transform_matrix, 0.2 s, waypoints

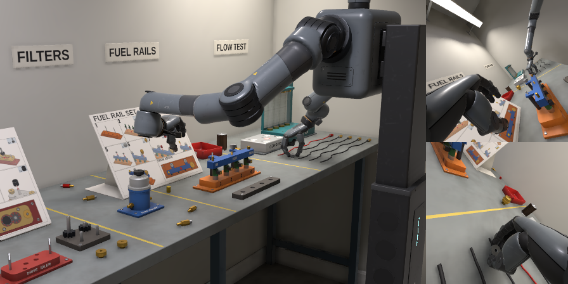R 485 -442 19, 0 0 -100, 86 50 0, 22, tips 17 25 124, 25 64 125, 6 63 125, -13 41 66. L 550 241 184, 22 -58 -78, -26 74 -62, 46, tips 17 -15 124, 26 -78 125, 6 -78 124, -13 -40 67. Base. Camera -552 1517 544, 59 -78 -21, -80 -60 0
right matrix: -0.503 0.864 0.004 0.485 0.864 0.503 -0.001 -0.442 -0.003 0.003 -1.000 0.019; gripper: 0.022; thumb: 0.017 0.025 0.124; index: 0.025 0.064 0.125; middle: 0.006 0.063 0.125; ring: -0.013 0.041 0.066
left matrix: -0.942 -0.256 0.216 0.550 -0.335 0.742 -0.580 0.241 -0.012 -0.619 -0.785 0.184; gripper: 0.046; thumb: 0.017 -0.015 0.124; index: 0.026 -0.078 0.125; middle: 0.006 -0.078 0.124; ring: -0.013 -0.040 0.067
base: 0.000 0.000 0.000

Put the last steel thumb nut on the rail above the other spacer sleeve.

right matrix: -0.526 0.851 0.004 0.485 0.851 0.526 -0.001 -0.438 -0.003 0.003 -1.000 0.034; gripper: 0.006; thumb: 0.017 0.031 0.122; index: 0.025 0.062 0.124; middle: 0.006 0.060 0.124; ring: -0.013 0.041 0.063
left thumb: 0.017 -0.016 0.124; index: 0.027 -0.078 0.125
